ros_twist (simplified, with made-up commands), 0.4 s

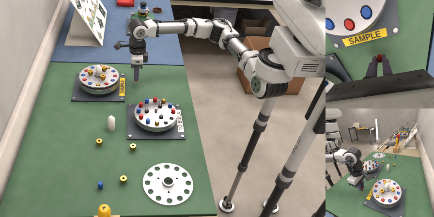R 706 -269 908, 0 0 -100, -1 -100 0, 14. Base. Camera 743 895 1729, -11 -75 -65, -99 7 8

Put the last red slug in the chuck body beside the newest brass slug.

twist: {linear: {x: -0.055, y: 0.164, z: 0.101}, angular: {x: -0.01, y: 0.01, z: -0.16}}
gripper: {position: 0.000}
cmd_vel: {linear: {x: 0.000, y: 0.000}, angular: {z: 0.000}}
